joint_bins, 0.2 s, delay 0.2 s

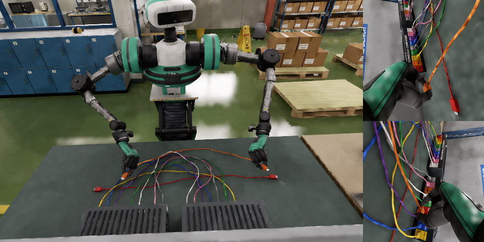R joints 29 67 -60 116 11 -28 -2, 480 -219 83, 64 -28 -71, 40 92 0, 7, tips 15 31 124, 15 61 126, 7 45 62, -10 43 56, -22 42 50. L joints 21 86 -55 104 -22 -2 38, 472 403 82, 64 32 -70, -45 89 0, 7, tips 19 -31 123, 16 -61 124, 7 -45 62, -10 -43 56, -22 -42 51. Torso joints 337. Base. Camera 1079 38 795, -81 0 -59, 2 100 -3

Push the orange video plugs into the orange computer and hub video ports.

145 120 115 115 148 136 107 0 128 128 128 128 128 128 128 128 129 128 128 128 128 128 128 176 116 81 118 130 136 127 0 127 126 128 129 130 128 128 128 129 128 128 128 128 128 128 128 128 128 128
